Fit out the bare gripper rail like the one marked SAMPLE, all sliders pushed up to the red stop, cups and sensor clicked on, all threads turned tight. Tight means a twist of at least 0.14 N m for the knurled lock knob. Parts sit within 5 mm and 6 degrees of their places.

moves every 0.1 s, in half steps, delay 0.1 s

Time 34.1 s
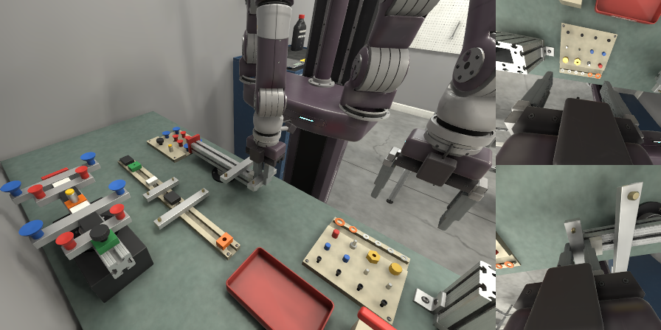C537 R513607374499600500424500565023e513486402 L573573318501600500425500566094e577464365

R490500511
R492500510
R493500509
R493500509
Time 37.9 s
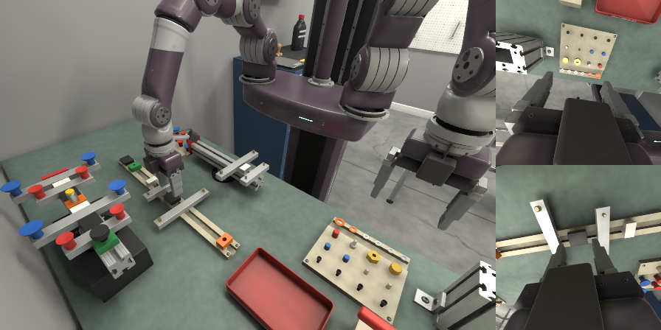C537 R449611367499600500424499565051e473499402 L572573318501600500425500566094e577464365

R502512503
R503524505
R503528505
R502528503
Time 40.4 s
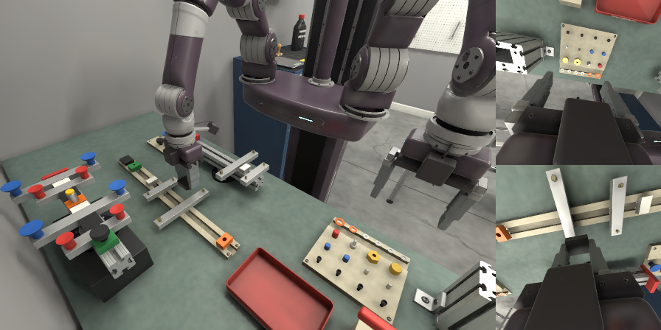C537 R466603368499600500424499565039e485488404 L572573318501600500425500566094e577464365

R601462509
R601470509
R603476508
R605482507
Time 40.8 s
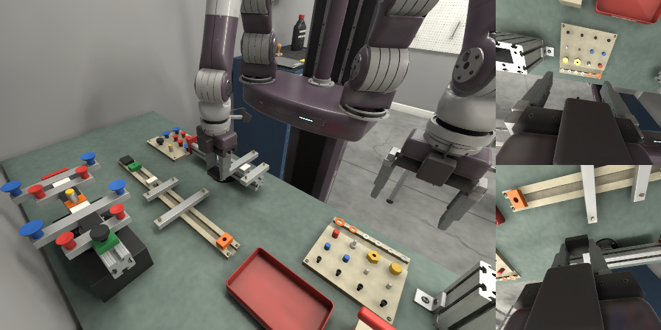C537 R488596369498600500424499565039e498481407 L572573318501600500425500566094e577464365

R607492508
R606504509
R598520509
R586536507
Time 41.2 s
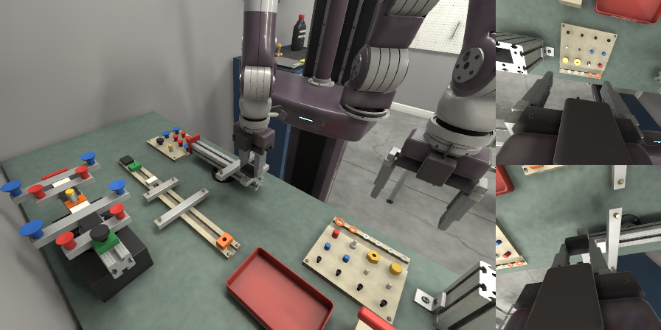C537 R510597370498600500424499565039e511480406 L572573318501600500425500566094e577464364

R560546506
R531546505
R505532509
R493514511
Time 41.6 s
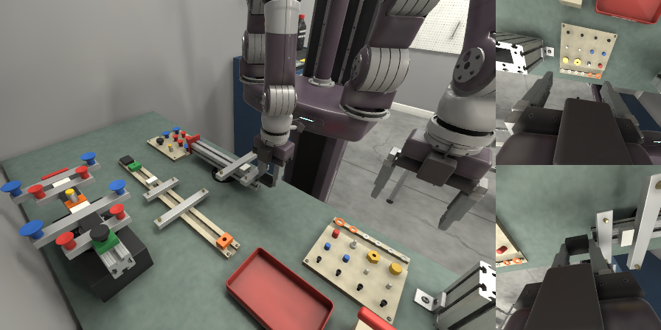C537 R518606371499600500424499565039e516486402 L572573318501600500425500566094e577464365

R493504511498500501500
R497500507
hold
hold
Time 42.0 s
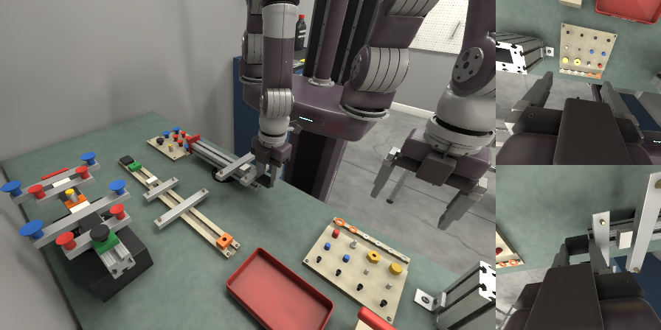C537 R517607372499600500424499565039e515486402 L572573318501600500425500566094e577464365

R499498503
R500498507
R498496513
R498498513
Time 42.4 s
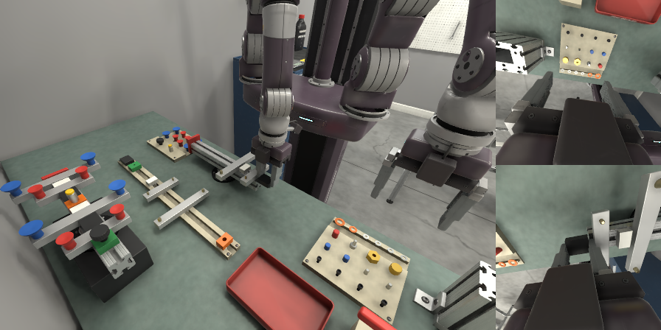C537 R517607373499600500424499565039e515486402 L572573318501600500425500566094e577464365

R499502510
R499504505
R497502502
hold
